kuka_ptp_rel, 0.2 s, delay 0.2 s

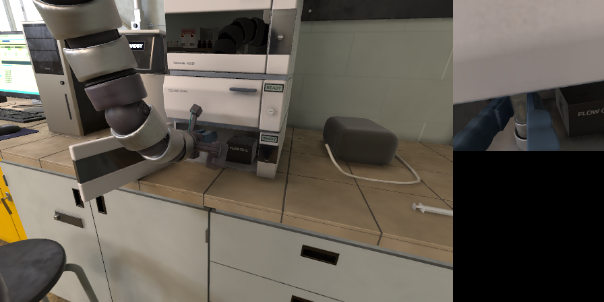R joints 55 23 -29 26 41 -24 -165, 616 -482 88, 69 -70 -17, -71 -71 0, 24. Torso joints 308. Camera -49 -191 312, 83 -43 -36, -45 -89 4

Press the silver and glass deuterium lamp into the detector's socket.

PTP_REL {A1 0.65, A2 0.59, A3 0.33, A4 -0.35, A5 -0.52, A6 -0.28, A7 -1.47}
GRIP(0.0)
